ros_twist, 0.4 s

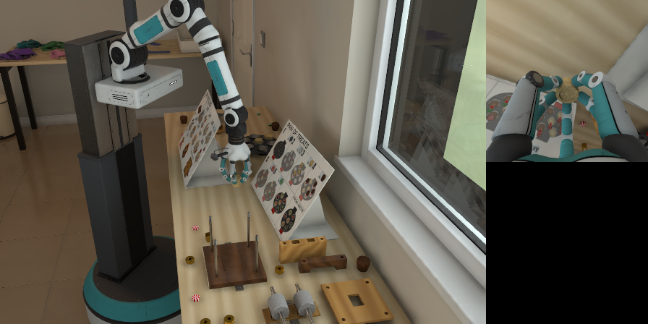R 552 -54 925, 0 0 -100, -16 99 0, 36, tips 0 -26 147, 25 -8 147, 15 22 147, -15 20 147, -24 -8 147. Base. Camera 1236 -1415 1773, -39 80 -46, 90 43 0

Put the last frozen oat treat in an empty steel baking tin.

twist: {linear: {x: 0.025, y: 0.171, z: 0.141}, angular: {x: 0.00, y: 0.00, z: 0.00}}
gripper: {position: 0.020}
thumb: {thumb_x: 0.000, thumb_y: 0.004, thumb_z: -0.002}
index: {index_x: -0.002, index_y: 0.002, index_z: -0.004}
middle: {middle_x: 0.000, middle_y: -0.004, middle_z: -0.004}
ring: {ring_x: 0.002, ring_y: -0.002, ring_z: -0.004}
little: {little_x: 0.004, little_y: 0.000, little_z: -0.002}
cmd_vel: {linear: {x: 0.000, y: 0.000}, angular: {z: 0.000}}
